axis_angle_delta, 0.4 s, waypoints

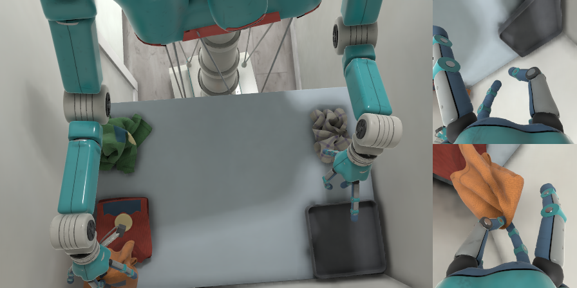R 601 -426 1053, 60 -10 -80, 79 -11 60, 0, tips 0 -5 123, 76 0 122, 0 8 125, -75 0 122. L 510 187 1050, 46 -22 -86, 13 98 -18, 22, tips 0 17 123, 96 0 109, 0 -18 123, -96 0 109. Base. Camera 456 -111 1932, -13 3 -99, 22 98 0

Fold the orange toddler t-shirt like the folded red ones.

right position: 0.8 -0.1 -0.7; rotation: -0.12 -0.99 0.00 14.4; thumb: 0.0 3.2 -3.0; index: 0.0 0.0 0.0; middle: 0.0 -4.4 -5.3; ring: 0.0 0.0 0.0
left position: 0.0 0.0 0.0; index: -0.1 0.0 0.1; middle: 0.0 0.0 0.0; ring: 0.0 0.0 0.0
base: 0.0 0.0 0.0
